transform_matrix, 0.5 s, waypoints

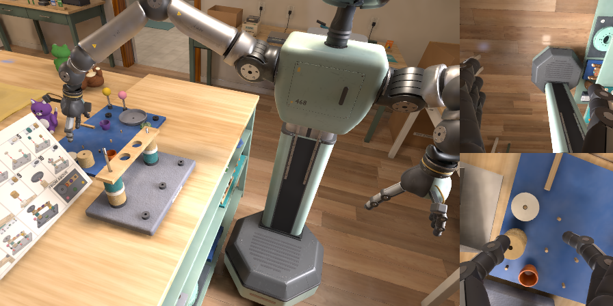R 336 -829 973, 11 -20 -97, -90 -44 -1, 65, tips 0 -42 145, 23 103 129, 0 40 146, -23 101 131. L 415 250 1093, 0 0 -100, 0 -100 0, 126, tips 0 76 145, 23 -74 147, 0 -74 147, -23 -74 147. Base. Camera 980 -34 1611, -75 -22 -63, -33 94 7
right matrix: 0.423 -0.900 0.109 0.336 -0.877 -0.436 -0.201 -0.829 0.229 -0.011 -0.973 0.973; gripper: 0.065; thumb: 0.000 -0.042 0.145; index: 0.023 0.103 0.129; middle: 0.000 0.040 0.146; ring: -0.023 0.101 0.131
left matrix: 1.000 0.001 -0.002 0.415 0.001 -1.000 0.000 0.250 -0.002 0.000 -1.000 1.093; gripper: 0.126; thumb: 0.000 0.076 0.145; index: 0.023 -0.074 0.147; middle: 0.000 -0.074 0.147; ring: -0.023 -0.074 0.147
base: 0.000 0.000 0.000

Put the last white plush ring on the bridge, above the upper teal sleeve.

right matrix: 0.594 -0.788 0.161 0.369 -0.762 -0.616 -0.201 -0.850 0.258 -0.004 -0.966 0.930; middle: 0.000 0.040 0.147; ring: -0.023 0.103 0.128
left matrix: 1.000 0.001 -0.002 0.415 0.001 -1.000 0.000 0.250 -0.002 0.000 -1.000 1.092
